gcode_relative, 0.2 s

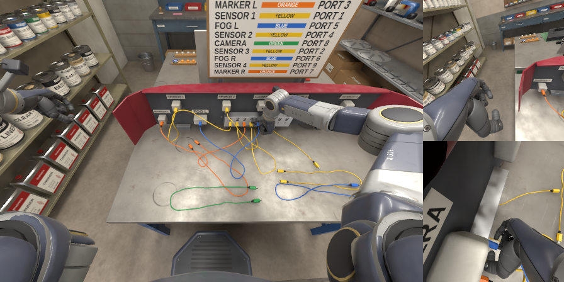R 644 -236 870, 38 50 -78, -9 -81 -57, 15, tips 17 26 106, 18 68 107, 6 44 72, -10 41 63, -21 39 56. L 473 446 1104, 19 -33 -93, -87 -50 0, 15, tips 18 -26 106, 17 -69 107, 6 -44 74, -10 -41 66, -22 -40 59. Base. Head 0 52. Camera 109 1 1435, 61 0 -79, 0 -100 0

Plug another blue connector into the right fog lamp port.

T1 G91 G1 X-4.2 Y-4.4 Z7.8 A0.0 B0.0 C0.0 S15.4
T1 M100 (ring) 0.1 0.2 1.2
T1 M100 (little) -0.5 0.1 1.5
